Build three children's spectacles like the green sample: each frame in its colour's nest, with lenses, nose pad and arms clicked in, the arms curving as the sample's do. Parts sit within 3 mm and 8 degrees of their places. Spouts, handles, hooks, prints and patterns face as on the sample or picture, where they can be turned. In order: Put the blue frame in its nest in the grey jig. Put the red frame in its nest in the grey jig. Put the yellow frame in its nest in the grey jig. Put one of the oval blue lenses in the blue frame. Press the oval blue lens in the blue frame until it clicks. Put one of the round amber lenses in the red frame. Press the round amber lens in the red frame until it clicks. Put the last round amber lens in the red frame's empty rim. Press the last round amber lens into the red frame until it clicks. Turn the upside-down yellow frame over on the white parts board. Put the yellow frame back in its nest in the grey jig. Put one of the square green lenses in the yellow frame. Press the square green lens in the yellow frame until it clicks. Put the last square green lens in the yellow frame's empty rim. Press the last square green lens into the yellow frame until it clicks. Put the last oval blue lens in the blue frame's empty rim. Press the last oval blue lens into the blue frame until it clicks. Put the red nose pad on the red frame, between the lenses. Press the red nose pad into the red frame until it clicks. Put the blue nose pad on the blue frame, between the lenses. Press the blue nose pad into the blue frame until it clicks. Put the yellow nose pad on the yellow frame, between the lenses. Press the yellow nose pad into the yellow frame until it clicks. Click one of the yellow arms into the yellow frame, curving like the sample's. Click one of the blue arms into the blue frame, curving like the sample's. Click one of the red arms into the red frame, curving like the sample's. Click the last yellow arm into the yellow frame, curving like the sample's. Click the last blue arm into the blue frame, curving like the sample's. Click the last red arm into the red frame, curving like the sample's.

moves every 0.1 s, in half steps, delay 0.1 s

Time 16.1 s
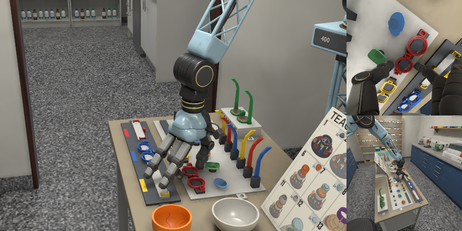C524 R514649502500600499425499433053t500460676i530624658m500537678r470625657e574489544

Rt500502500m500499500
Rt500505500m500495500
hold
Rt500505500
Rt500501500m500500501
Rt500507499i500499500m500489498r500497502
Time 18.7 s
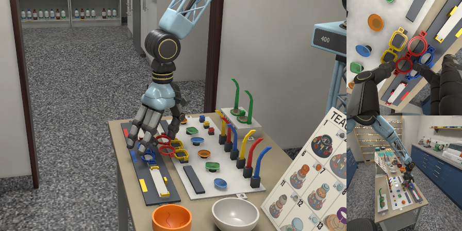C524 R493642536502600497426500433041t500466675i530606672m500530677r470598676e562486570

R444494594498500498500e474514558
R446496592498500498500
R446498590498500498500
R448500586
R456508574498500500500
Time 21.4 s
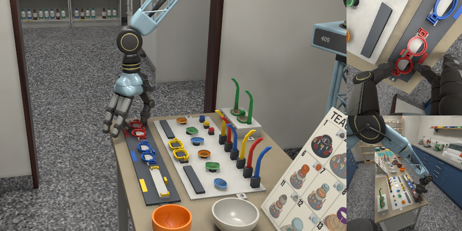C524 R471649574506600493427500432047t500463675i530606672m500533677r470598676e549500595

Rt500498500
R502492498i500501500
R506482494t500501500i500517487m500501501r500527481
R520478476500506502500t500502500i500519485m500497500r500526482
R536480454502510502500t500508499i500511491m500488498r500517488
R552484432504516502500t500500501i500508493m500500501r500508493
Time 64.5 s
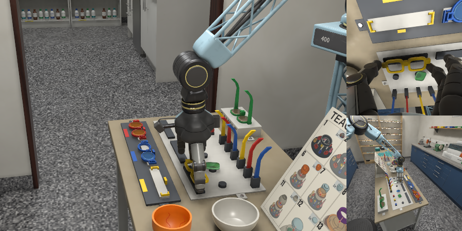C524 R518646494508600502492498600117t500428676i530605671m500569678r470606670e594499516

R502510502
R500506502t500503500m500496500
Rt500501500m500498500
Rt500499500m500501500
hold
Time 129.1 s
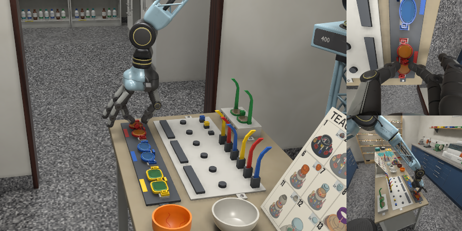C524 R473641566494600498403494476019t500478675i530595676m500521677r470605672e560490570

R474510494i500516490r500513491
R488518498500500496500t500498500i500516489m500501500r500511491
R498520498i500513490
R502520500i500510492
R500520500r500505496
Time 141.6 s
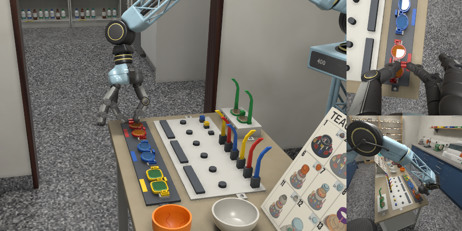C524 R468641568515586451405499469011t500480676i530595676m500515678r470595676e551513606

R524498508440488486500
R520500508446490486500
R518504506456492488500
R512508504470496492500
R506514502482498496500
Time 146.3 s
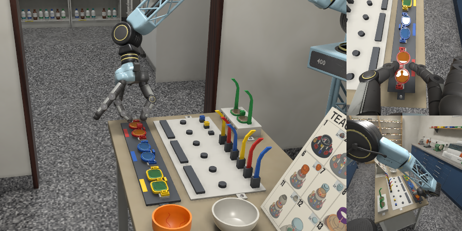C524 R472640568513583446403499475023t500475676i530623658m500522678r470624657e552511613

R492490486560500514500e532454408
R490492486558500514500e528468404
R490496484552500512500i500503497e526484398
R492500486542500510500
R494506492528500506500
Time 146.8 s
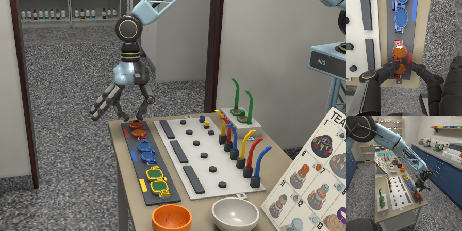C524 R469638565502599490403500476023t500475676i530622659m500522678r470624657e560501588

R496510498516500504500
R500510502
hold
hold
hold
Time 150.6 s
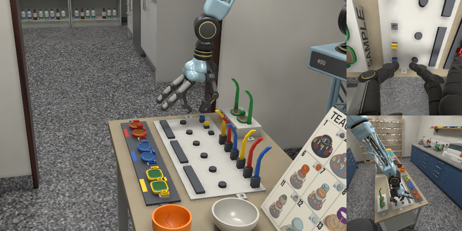C524 R526640589492600498403491476025t500475676i530622659m500523678r470625657e587469594

R522516510500500500500
R508512502
hold
hold
hold
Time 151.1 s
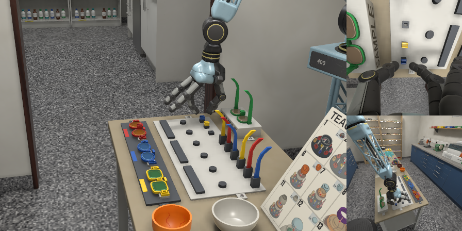C524 R529642591491600498403491476025t500475676i530622659m500523678r470625657e586469595

hold
hold
hold
R500508500
R500514500498502498500
R500520500
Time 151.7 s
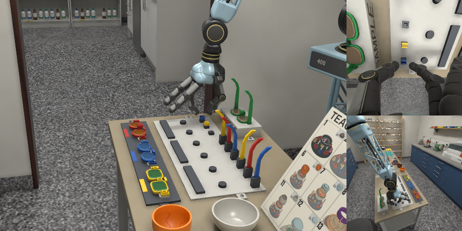C524 R529644591492600498403492476025t500475676i530622659m500523678r470625657e585470595

R500524502
R500522500
R500516498
hold
hold
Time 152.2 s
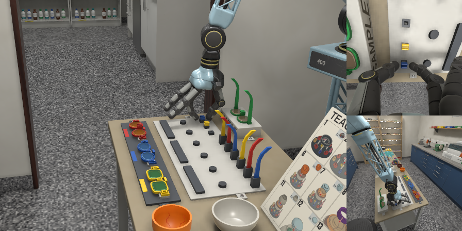C524 R529648591493600497403492477025t500475676i530622659m500523678r470625657e582473596

hold
Rt500503500i500502498m500496500
Rt500505500m500495500
Rm500495500
Rt500505500m500496500
Rt500501500m500497499
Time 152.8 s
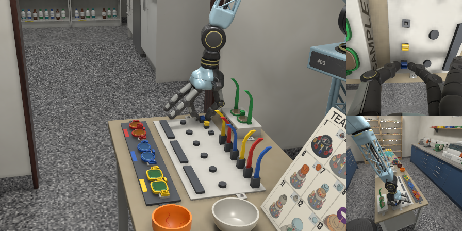C524 R529648591493600497403492477016t500479676i530621660m500518678r470625657e581473596

Rt500505499i500501499m500491497r500496503
Rt500509497i500497502m500485494r500493506
Rt500511496i500493505m500483493r500492506
Ri500493506r500492506
Rt500511496i500495503m500483494r500492506
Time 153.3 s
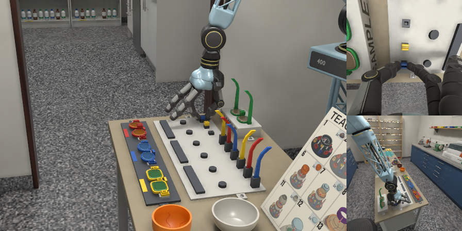C524 R529648591493600497403492477012t500481676i530611668m500516677r470616663e581473596

Ri500498501r500492505
Ri500497502r500492505
Ri500493504r500492505
R500496500t500509497m500486494r500493504
R500486500t500508497i500496503m500487495r500493504
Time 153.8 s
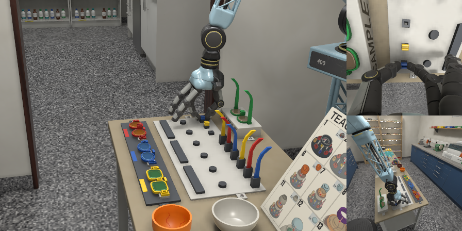C524 R529648591493600497403492477011t500481676i530606671m500516678r470606670e581473596

R492480486t500507497i500495502m500488495r500493504
R476480466i500497501m500489496r500494503
R458486442i500500499r500494503
R442490422i500497501
R436492410t500508497i500495502m500488495r500497502
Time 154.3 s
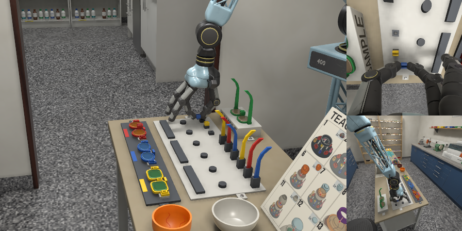C524 R523644582493600497403492477012t500480675i530601673m500516678r470597675e583472591

R432492406t500509497m500487495
R432492406i500496502
R432494408
R434494408500498502500
R434492406
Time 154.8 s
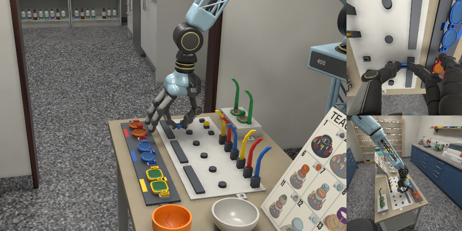C524 R506642558493600498403493477012t500481675i530595676m500516678r470595676e580480576

R434492408
R432494408500500502500
R438496416
R448498426500500502500e488542454
R462504448
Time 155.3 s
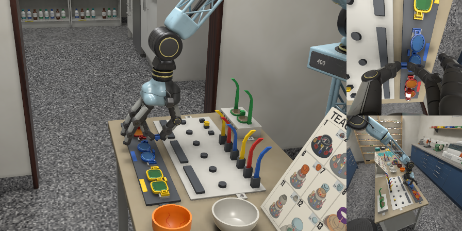C524 R489640534493600498403493476012t500481675i530595676m500516678r470595676e576491562

R478510470
R490512490
hold
hold
hold
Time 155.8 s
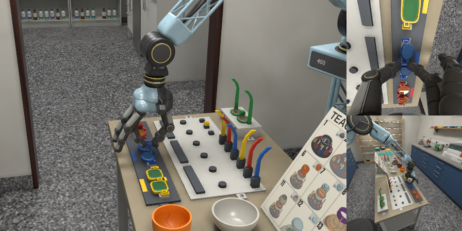C524 R485642528492600498403492476012t500481675i530595676m500516678r470595676e573497557

hold
R500500500
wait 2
R498506500500500502500
R496514498
R496516498
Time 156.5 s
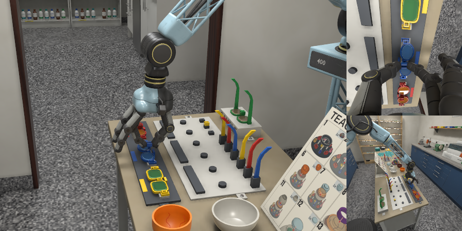C524 R485644528491600498403491476012t500481675i530595676m500516678r470595676e573498557

R496514500
R500510502
Rt500506498m500491497
R500502500t500502499m500497499
Rt500499500m500501500
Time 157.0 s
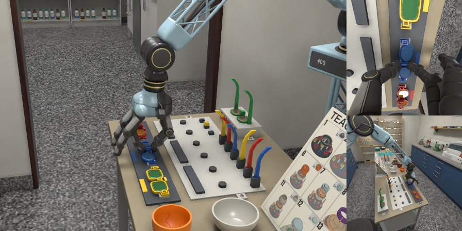C524 R484646528491600498403491476012t500480675i530595676m500516678r470595676e572499557

hold
Rt500499500
Rt500498500m500500499
Rt500496500m500502499
Rt500494500m500504499
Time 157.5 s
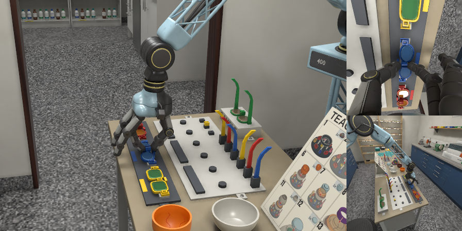C524 R484646528491600498403491476015t500479675i530595676m500518678r470595676e572499557

Rt500494500m500504500
Rt500494500m500502500
hold
Rt500500501i500502499r500502499
Rt500502500i500515492m500501500r500515492
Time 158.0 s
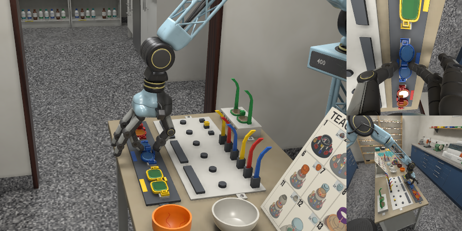C524 R484646528491600498403491476026t500472675i530595676m500521678r470595676e572500557

Rt500503500i500519489r500517491
Rt500502500i500519488r500517490
R500498500i500514490r500514490
R500488500
R498476500
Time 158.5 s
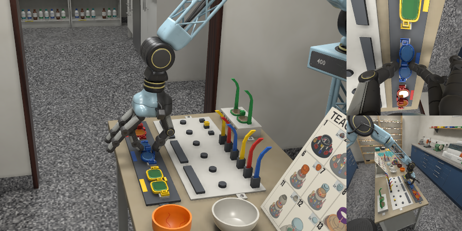C524 R484645528491600498403491476024t500475676i530618662m500522678r470617663e572499557

R490472498500502498500i500504497r500504497
R480476496502502494500i500504497r500504497
R470486494502500490500i500504497r500504497
R466498492502500488500r500503498
R476510494502500490500i500501499
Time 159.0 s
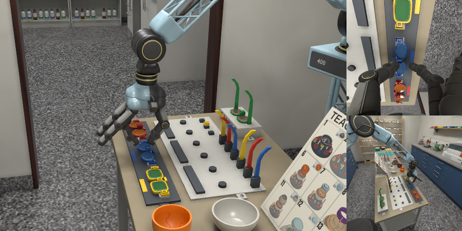C524 R480640527496600499403496477024t500475676i530624658m500522678r470624658e571500557

R490518496
R498520498500500500500r500502498
R500528500i500502498r500502498
R500534500t500500501
R500538498
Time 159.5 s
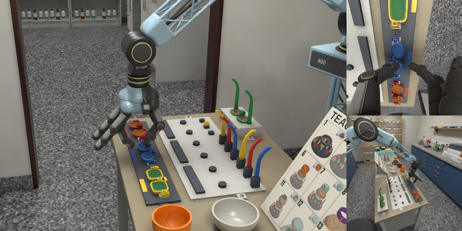C524 R478642527500600500403500477024t500475674i530622660m500522678r470623659e567507557

R498538498t500500502r500503497
R498538498
Rt500499503
hold
R498536498
R498524498t500499503
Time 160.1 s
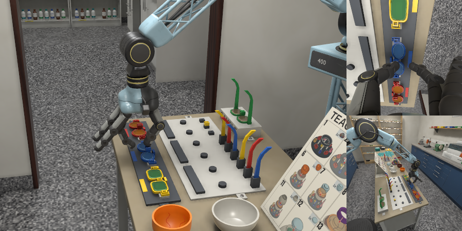C524 R478642527502600500403502477023t500476674i530622660m500522678r470622659e567508557

R498512500t500499503
R500496500t500499503
R506484504m500501500
R522478520t500499501
R542480540t500500499
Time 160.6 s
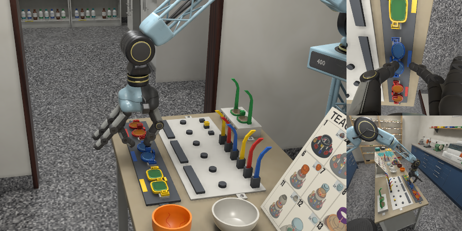C524 R478640527500600500403500477024t500475678i530622660m500522678r470622659e568505557

R562492560498500504500t500500498
R576500570500500504500
R582502578500500504500
R584502578
R584502578500500502500
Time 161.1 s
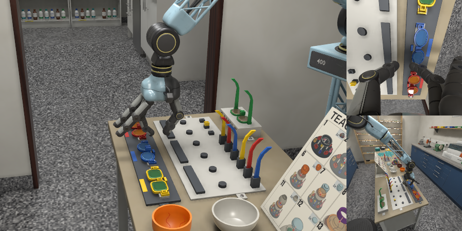C524 R496638544496600499403496477025t500475676i530622659m500523678r470622659e578486567

R582502576500500502500
R584502578500500502500
R582504578i500504497
R582502578500498500500
R580502574500498502500i500502498
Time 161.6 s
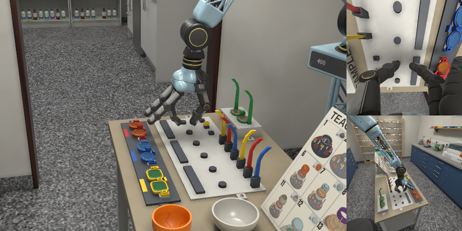C524 R517639564493600498403493477025t500475676i530623658m500523678r470622659e586473579

R570504566
R558508552500500500500
R536514532
R518514518
R506510506
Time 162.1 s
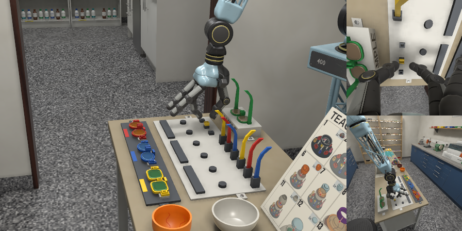C524 R531641578492600498403491476025t500475676i530625657m500523678r470622659e589469586

R500504500500500500500
hold
R500500500
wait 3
R500506500
R500514500
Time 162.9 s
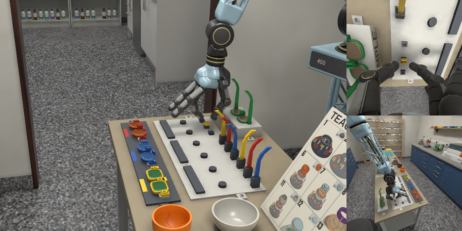C524 R532642579492600498403492476025t500475676i530625657m500523678r470622659e588469587

R500522498498502498500
R500526498
R500522500
R500516502
hold
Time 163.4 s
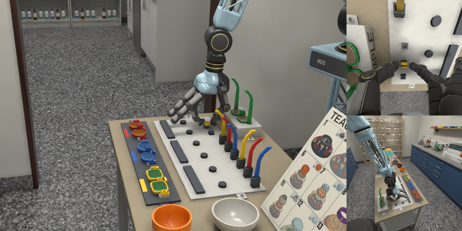C524 R532647578493600497403492477025t500475676i530625657m500523678r470622659e584472587

hold
hold
Rt500503500m500497500r500502498
Rt500505500m500496500
Rm500496500
Rt500505500m500496500r500503497
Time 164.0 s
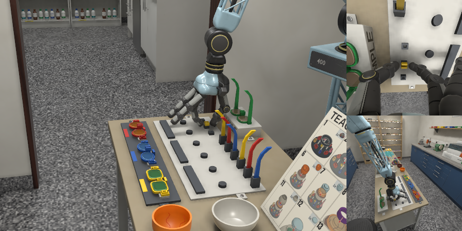C524 R532648579493600497403492477022t500476676i530625657m500521678r470621660e583473587

Rt500501500m500499500
Rt500504499i500497503m500493498r500502498
Rt500508497i500493506m500487495r500498501
Rt500511495i500493506m500483493r500495504
Rt500511496i500492506m500485494r500493505
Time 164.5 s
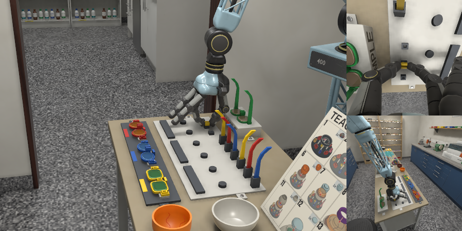C524 R532648578493600497403492477012t500481675i530621660m500516677r470617663e583473587

Rt500511496i500492506r500495504
Ri500492506m500485494r500497502
Ri500492505r500499500
Ri500492505
R500496500i500492505r500501499
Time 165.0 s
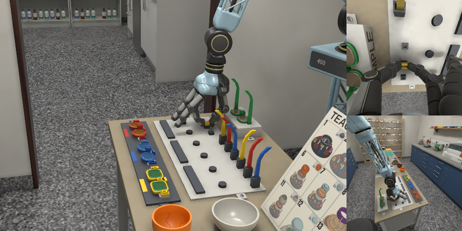C524 R532648578493600497403492477011t500482675i530608670m500516677r470604672e583473587

R500486498i500492505
R494480486
R480480468
R464486446
R450492424
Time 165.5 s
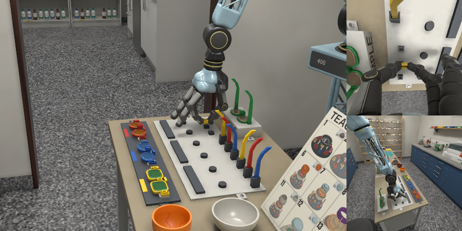C524 R529644574493600497403492477011t500482675i530600674m500516677r470603673e586472585

R444494408
R442494402
R444494402500500502500
R448494402
R450494400e500532432
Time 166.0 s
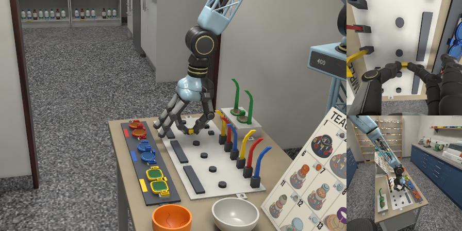C524 R514642547493600497403493477011t500482675i530600675m500516677r470603673e584479567

R452494400500500502500e500536434
R456496396
R458496398
R460494396500498502500
R464494394
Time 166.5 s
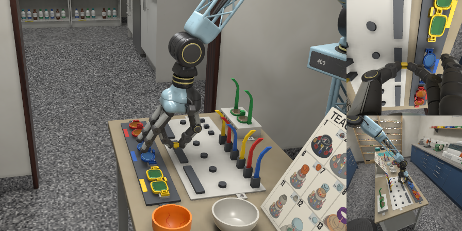C524 R504641523493600498403492477011t500482675i530600675m500516677r470603673e584487554

R466494392500500502500
R468496394
R474498402
R478500418
R484504442
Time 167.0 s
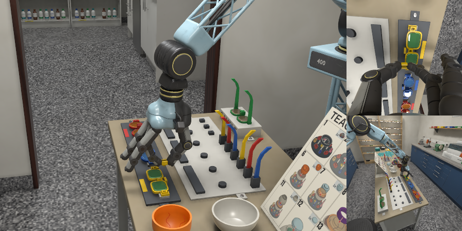C524 R496640496492600498403492476011t500482675i530600675m500516677r470603673e583500540

R490510468
R498512488
R498506496
hold
hold
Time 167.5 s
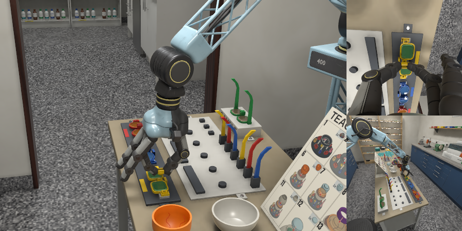C524 R494642490492600498403492476011t500482675i530600675m500516677r470603673e582505536

hold
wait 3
R500506500498500500500
R498512500
R498516500498500500500
R498514498
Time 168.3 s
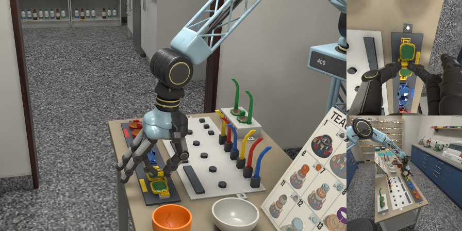C524 R494644490492600497403492476011t500482675i530600675m500516677r470603673e582506537

R500510500
Rt500508497m500488496r500504498
Rt500503499m500496499r500501499
Rt500499500m500501500r500501500
R500500500r500499501
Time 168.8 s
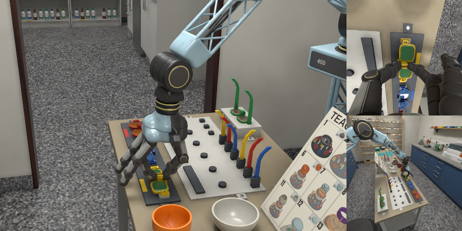C524 R494645490492600497403491476013t500481675i530600675m500517678r470604673e581507537

Rt500499500m500500499r500496503
Rt500499500m500500499
Rt500497500i500503498m500502500r500502499
Rt500496500m500503500r500505497
Rm500502500
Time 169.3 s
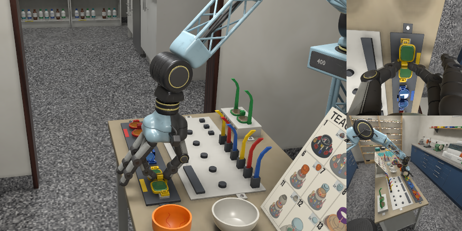C524 R494646489492600497403491476017t500479675i530601674m500519677r470601675e581507537

Rt500498500i500503499r500505497
Ri500512493r500509494
Ri500514490m500501501r500512492
Rt500499501i500514489r500508494
Ri500509492m500501501r500511491
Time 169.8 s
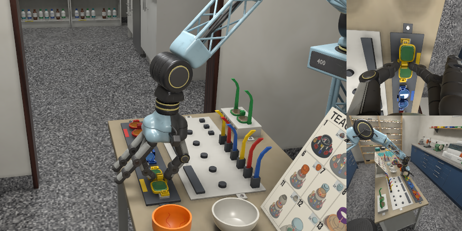C524 R494646490492600497403491476022t500476675i530613666m500522678r470614666e581507537

Ri500509493m500501500r500509492
R500498500r500509492
R500486500i500507494r500508493
R498476500i500505496r500506494
R490472498500500496500i500505496r500503497
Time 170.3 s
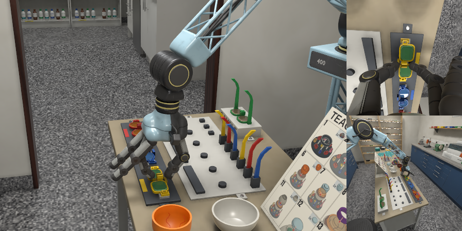C524 R494643489492600496403491476024t500475676i530621661m500523678r470621661e581506537

R480478496502500492500r500505496
R468490492504500490500r500505496
R464500492504502490500r500505496
R474510494504502492500i500502498r500504496
R488516498
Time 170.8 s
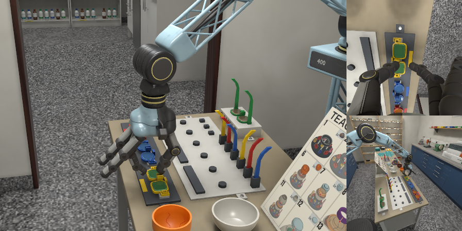C524 R488641488499600499403499477024t500475676i530623659m500523678r470624658e577512537

R498520500
R500530500r500504497
R500536500t500499500i500503497
R500540500r500503497
hold
